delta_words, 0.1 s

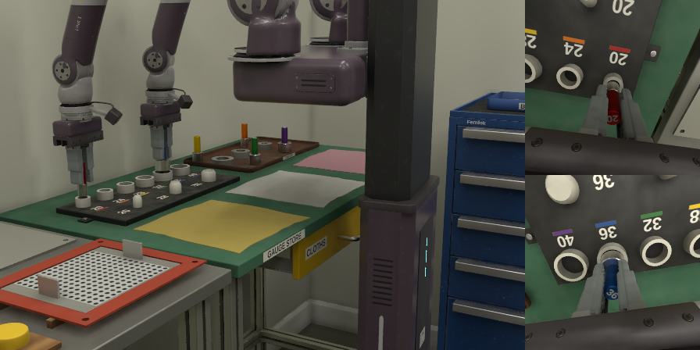R -243 346 1667, 0 100 0, -51 0 -86, 18. L -378 347 1437, 1 100 1, -50 1 -86, 17. Base. Camera 1262, 0 23 97, 100 1 0

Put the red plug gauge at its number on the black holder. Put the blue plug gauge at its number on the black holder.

R up 1 tipaway 0 close 18 L right 0 close 17 B500500500
